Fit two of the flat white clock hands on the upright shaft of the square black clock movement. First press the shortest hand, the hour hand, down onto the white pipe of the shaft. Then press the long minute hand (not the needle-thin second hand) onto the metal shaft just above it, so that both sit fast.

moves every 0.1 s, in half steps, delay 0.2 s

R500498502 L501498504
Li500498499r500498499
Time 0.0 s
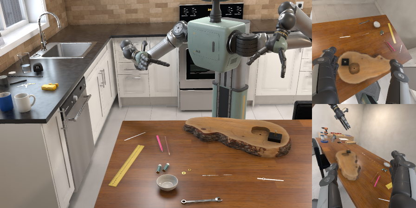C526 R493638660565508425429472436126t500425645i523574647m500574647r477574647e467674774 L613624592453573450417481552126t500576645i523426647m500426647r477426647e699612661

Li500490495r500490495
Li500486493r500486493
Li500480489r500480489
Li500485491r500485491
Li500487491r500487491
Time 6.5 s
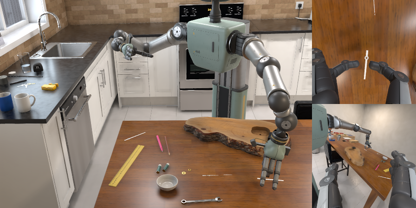C526 R471638704565508425429472436126t500425645i523574647m500574647r477574647e474662811 L596705515476597501519504598021t500520629i523400632m500482631r477400631e615624589

hold
hold
L500512508e512504499
L500526510e525506500
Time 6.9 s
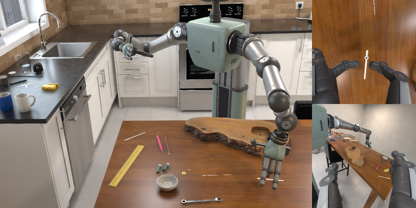C526 R471638705565508425429472435126t500425645i523574647m500574647r477574647e474662811 L596705515476597501519504598021t500520629i523400632m500482631r477400631e615624589

L504534509500502500500e518510500
L504534509e506516501
L502528508e498518500
L499518504e496512499
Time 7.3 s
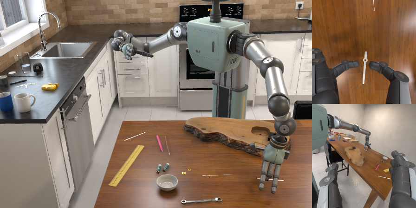C526 R471638705565508425429472436126t500425645i523574647m500574647r477574647e474662811 L596712516476597502520503598021t500520629i523400632m500482631r477400631e619625589

L501512504e494510499
L501510504r500495496e492510500
Le492508500
L502508501r500495495
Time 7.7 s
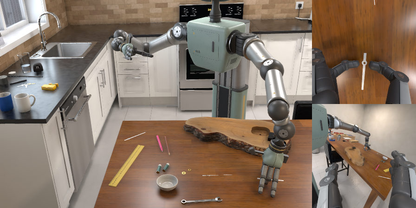C526 R471638705565508425429472436126t500425645i523574647m500574647r477574647e474662811 L596715517476597501520504598020t500520628i523400632m500482631r477399631e619627589

Lr500501500
Lt500502502
Lt500500502i500497498m500501501r500502502
Lt500497502m500504501
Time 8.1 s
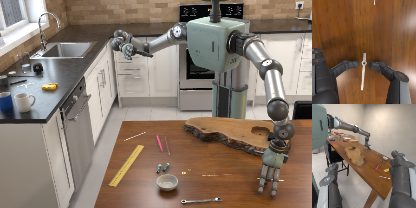C526 R471638705565508425429472436126t500425645i523574647m500574647r477574647e474662811 L596716517476597501520504598020t500519628i523400632m500482630r477396628e618628589

hold
Lt500496501m500505500
Lm500505500
Lt500497501m500505500
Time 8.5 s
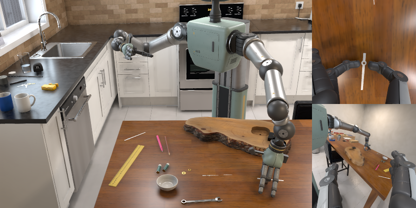C526 R471638705565508425429472436126t500425645i523574647m500574647r477574647e474662811 L596716517476597501520504598015t500517628i523398630m500485630r477397629e618628589

Lm500504500
Lm500504501
Lt500497502m500504501
Lm500504501
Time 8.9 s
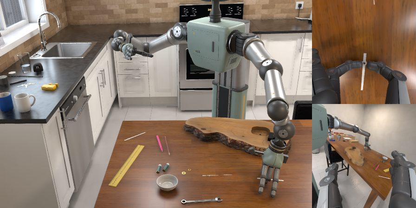C526 R471638705565508425429472436126t500425645i523574647m500574647r477574647e474662811 L596716517476597501520503598007t500515628i523398629m500490630r477397629e618628589

Lt500501501m500501500
Lt500499499i500504503m500504497r500504504
Li500506505m500505497r500506505
Lt500497499i500506505r500506505
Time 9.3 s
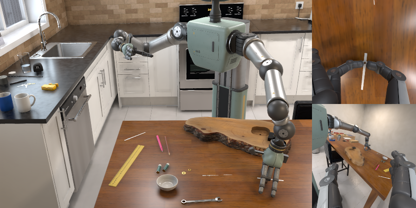C526 R471638705565508425429472436126t500425645i523574647m500574647r477574647e474662811 L596716517476597501520504598005t500514628i523398629m500492631r477397629e618628589

Lt500497500i500506505r500506505
Li500506505r500506505
Li500507505
Li500507504r500506505
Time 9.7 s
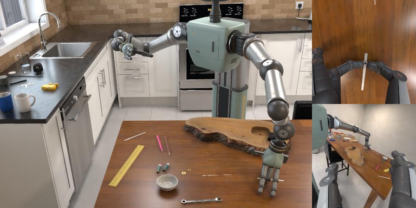C526 R471638705565508425429472436126t500425645i523574647m500574647r477574647e474662811 L596716516476597501520504598005t500515628i523405635m500492630r477399630e619628589

hold
L501500504i500505503r500506505
L501494504i500506503
L501488506
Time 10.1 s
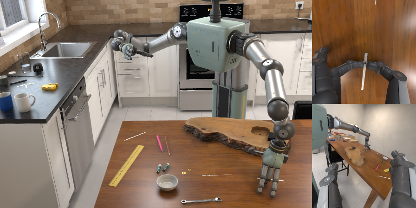C526 R471638705565508425429472436126t500425645i523574647m500574647r477574647e474662811 L596716516476597500520504598005t500515628i523412640m500492630r477400631e619628589

L502480508t500496499m500505498r500506505
L502478508t500497499i500499500m500503499r500506505
L501476506i500496498r500503502
L501476504i500495497r500500499
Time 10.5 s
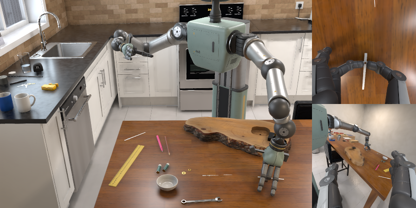C526 R471638704565508425429472435126t500425645i523574647m500574647r477574647e474662811 L596713516476597501520504598005t500514629i523418643m500492630r477405636e620626589

L499480504i500495497
L499488506502500500500r500501500
L501494504i500497498r500503502e492494500
Le500496500
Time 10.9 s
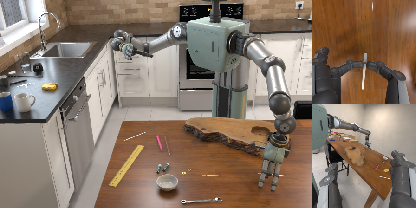C526 R471638705565508425429472436126t500425645i523574647m500574647r477574647e474662811 L596709516476597501520503598005t500514629i523412640m500492631r477407636e620624589

hold
hold
hold
hold
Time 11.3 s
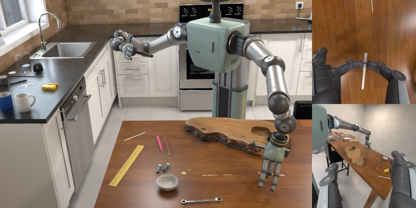C526 R471638705565508425429472435126t500425645i523574647m500574647r477574647e474662811 L596709516476597502520503598005t500514629i523410638m500492631r477410638e620623589

L499498506
L499496506
L501496506
hold
hold
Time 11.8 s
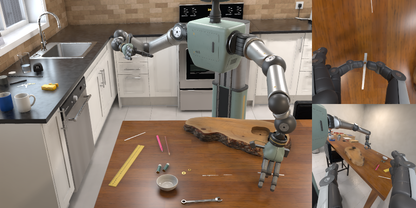C526 R471638705565508425429472436126t500425645i523574647m500574647r477574647e474662811 L596708517476597502520503598005t500514629i523410638m500492631r477410639e621623589

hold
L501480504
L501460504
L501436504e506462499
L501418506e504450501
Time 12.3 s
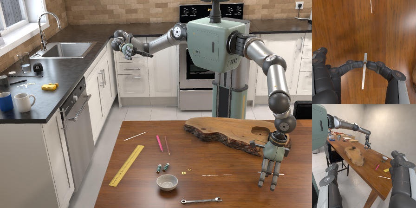C526 R471638704565508425429472436126t500425645i523574647m500574647r477574647e474662811 L596707517476597502520503598005t500514629i523410638m500492631r477410639e621622589

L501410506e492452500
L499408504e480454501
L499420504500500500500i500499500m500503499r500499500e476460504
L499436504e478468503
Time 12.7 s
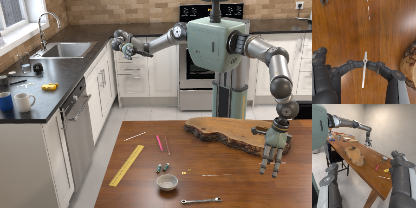C526 R471638705565508425429472436126t500425645i523574647m500574647r477574647e474662811 L596691517476597502520503598002t500513628i523410638m500494630r477410639e623612590

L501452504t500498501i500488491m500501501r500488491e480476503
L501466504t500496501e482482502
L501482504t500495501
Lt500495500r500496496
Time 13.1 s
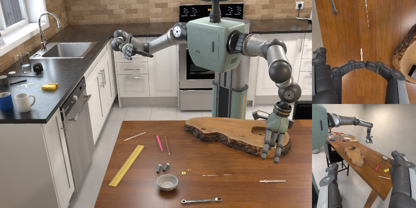C526 R471638705565508425429472436126t500425645i523574647m500574647r477574647e474662811 L596676517476597501520504598000t500512628i523407637m500496629r477407637e620604591

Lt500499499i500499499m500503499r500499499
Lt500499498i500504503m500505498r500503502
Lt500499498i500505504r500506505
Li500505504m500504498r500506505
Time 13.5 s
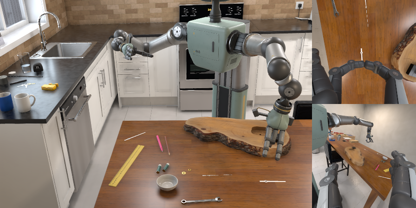C526 R471638705565508425429472436126t500425645i523574647m500574647r477574647e474662811 L596674517476597502520503598000t500509630i523398630m500494631r477398630e618603591

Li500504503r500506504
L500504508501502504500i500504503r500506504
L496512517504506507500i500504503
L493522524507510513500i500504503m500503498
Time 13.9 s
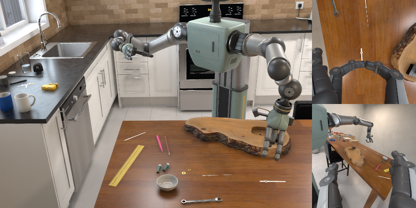C526 R471638705565508425429472436126t500425645i523574647m500574647r477574647e474662811 L596674517476597502520503598000t500510629i523403634m500496631r477404635e618603591

L491528531510512518500i500504503
L491534539512514524500t500499499r500501501e520530497
L488534546511518528500e531532499
L489532552512520534500e534534498
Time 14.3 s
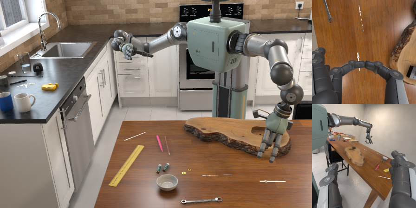C526 R471638705565508425429472436126t500425645i523574647m500574647r477574647e474662811 L594679521468594509526500597000t500510629i523408637m500496631r477408637e622606591

L490524554511520540500m500502499e541532501
L491516558507520546500e555540508
L494508555501520549500e560540513
L501502549495522550500e561534515
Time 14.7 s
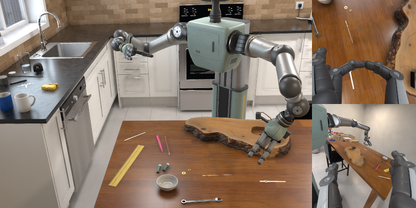C526 R471638705565508425429472435126t500425645i523574647m500574647r477574647e474662811 L591686532448582523540500592000t500510629i523409638m500496630r477409638e631613591

L504498542484524545500e558532519
L503498532473524535500e556526522
L505498519466524529500e551516523
L507496513460522522500e551514525
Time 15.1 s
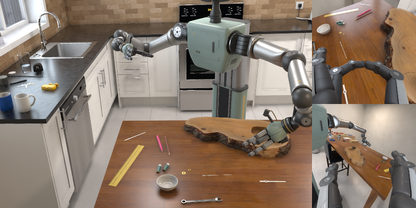C526 R471638705565508425429472435126t500425645i523574647m500574647r477574647e474662811 L590687542427561531552521583000t500510629i523409638m500496630r477409638e645621594

L512492509460518515500e550510527
L523492511463514509500e554504530
L530496514473508500500
L538498520484502491500t500499499
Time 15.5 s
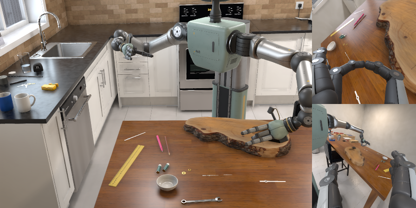C526 R471638705565508425429472436126t500425645i523574647m500574647r477574647e474662811 L592686545421556527558552563000t500510629i523409638m500496630r477409638e657624600

L541498525493498487500
L546498530500496484500e535486527
L549496534506494480500e531470528
L550494538509494477500e524460525
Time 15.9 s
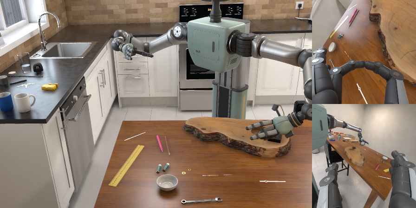C526 R471638705565508425429472435126t500425645i523574647m500574647r477574647e474662811 L599686548425562521562557553000t500510629i523409638m500496630r477409638e668623608

L548490540511494475500e521460522
L546482539508494473500e518456523
L539480534506496474500e512456518
L534480533504496474500e506458515
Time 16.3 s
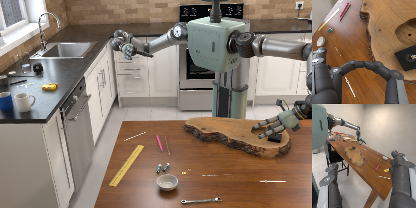C526 R471638704565508425429472435126t500425645i523574647m500574647r477574647e474662811 L610686555435573521568544559000t500510629i523409638m500496630r477409638e674615614

L530480530503498477500e501456512
L523478528503500477500e496458507
L519480526502500475500e493460506
L516480523501500477500e489456505
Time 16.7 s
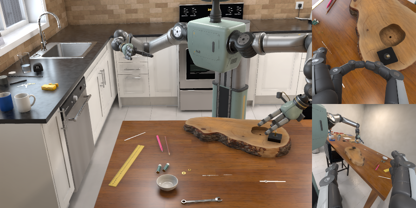C526 R471638705565508425429472436126t500425645i523574647m500574647r477574647e474662811 L618682562449583522573528562000t500510629i523409638m500496630r477409638e676605618

L513480522501502479500e486458503
L509482521499502480500e486466501
L506484519500502482500e485470499
L504486516500502484500e485474497
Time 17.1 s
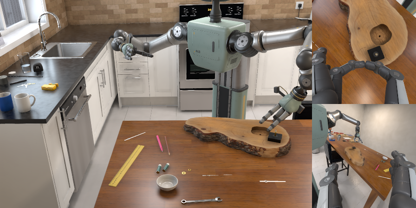C526 R471638705565508425429472436126t500425645i523574647m500574647r477574647e474662811 L622678567464590523577514562000t500510629i523409638m500496630r477409638e674596619

L503488514499502486500e485476497
L503490512499502488500e487480499
L502490510500502492500e487484497
L500494508501502494500e491490498
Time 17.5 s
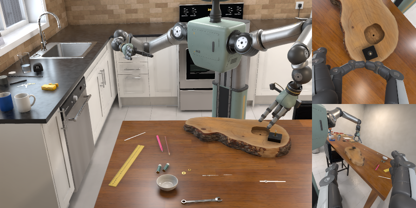C526 R471638705565508425429472436126t500425645i523574647m500574647r477574647e474662811 L623675570477594523579504561000t500510629i523409638m500496630r477409638e672590619

L501496506499502496500e493494497
hold
hold
hold
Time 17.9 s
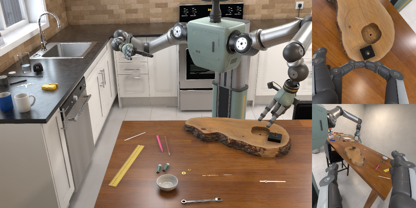C526 R471638705565508425429472436126t500425645i523574647m500574647r477574647e474662811 L623674571482596523580500560000t500510629i523409638m500496630r477409638e670587619

L500516502e495496497
L500536502e490494494
L500552502e488496491
L500556502e491506488
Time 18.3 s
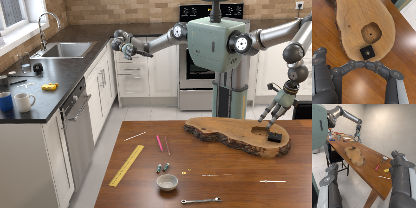C526 R471638705565508425429472436126t500425645i523574647m500574647r477574647e474662811 L623677571482596524580500560000t500510629i523409638m500496630r477409638e669586619

L500548502
L502532501
L502514501
hold
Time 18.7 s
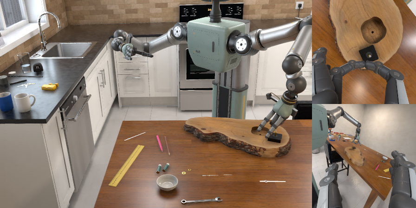C526 R471638705565508425429472436126t500425645i523574647m500574647r477574647e474662811 L623688571482596524580500560000t500510629i523409638m500496630r477409638e668587617

hold
hold
L495486489500494500500t500499499m500501499
L487474470498484499500t500502499i500497498m500497499r500497498
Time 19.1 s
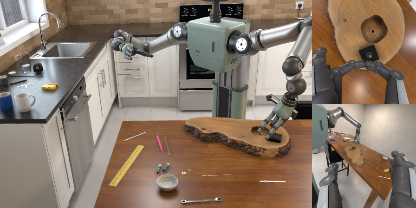C526 R471638705565508425429472436126t500425645i523574647m500574647r477574647e474662811 L623689571482596523580500560000t500510629i523409638m500496630r477409638e668589617

L475468446496470499500t500508500i500492494m500490500r500492494
L464470424496460501500t500511501i500489492m500485500r500489492
L459480411496458501500t500509501i500491493m500487501r500491493
L456492408496458501500e446514455
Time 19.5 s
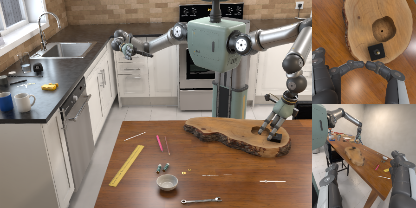C526 R471638705565508425429472436126t500425645i523574647m500574647r477574647e474662811 L619684562479596519569501572005t500514628i523405635m500491630r477405635e667590615

L455498406497460503500e433494458
L456502408497462503500t500501500i500498498m500499500e423484462
L456508408497462505500e423498462
L453512406497460507500t500499500m500501500
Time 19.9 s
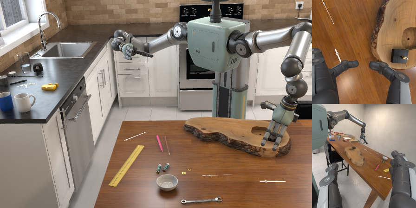C526 R471638704565508425429472436126t500425645i523574647m500574647r477574647e474662811 L610683541474596510543502590023t500521629i523400632m500480631r477398630e655592605

L457516412497462507500t500499500
L464518424497466505500
L472514441497474505500
L481508461i500497497
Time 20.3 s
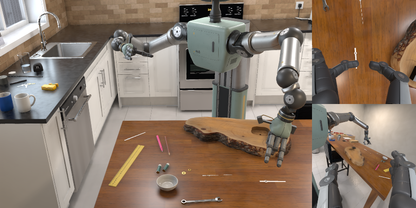C526 R471638705565508425429472436126t500425645i523574647m500574647r477574647e474662811 L600686521469595502516503599022t500520629i523400631m500481631r477398630e638595597

L489504480
L494500493498500500500
hold
hold
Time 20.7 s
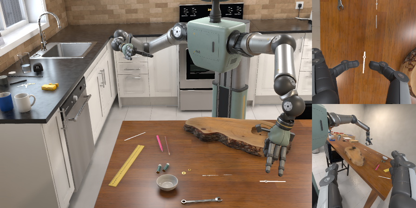C526 R471638705565508425429472436126t500425645i523574647m500574647r477574647e474662811 L597689513468595499507504600021t500520629i523400631m500481631r477398630e630601593

hold
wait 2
L502496501i500496497
hold
L502496501i500498498
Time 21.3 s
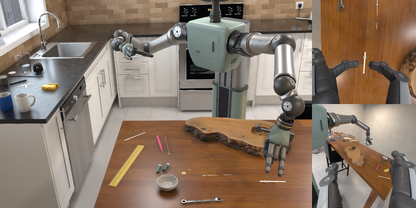C526 R471638705565508425429472436126t500425645i523574647m500574647r477574647e474662811 L596689513468595498507504600021t500520629i523400631m500481631r477398630e630601593

hold
hold
hold
R501508504e498506499 L501506504e500510500
R501522504e498522499 L501522504e500524500
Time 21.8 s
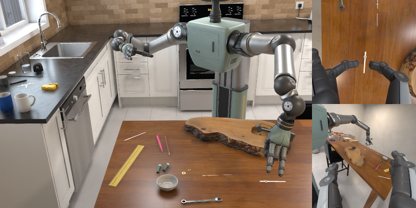C526 R471638705565508425429472436126t500425645i523574647m500574647r477574647e474662811 L597689512468595498507504600021t500520629i523397629m500481631r477398630e629601593

R500538502e498536499 L500536502e498540499
R500548502e500542500 L500546502e498548499
R500554502e502544500 L500552502e500552498
R503544503e500540500 L501542504e500546498
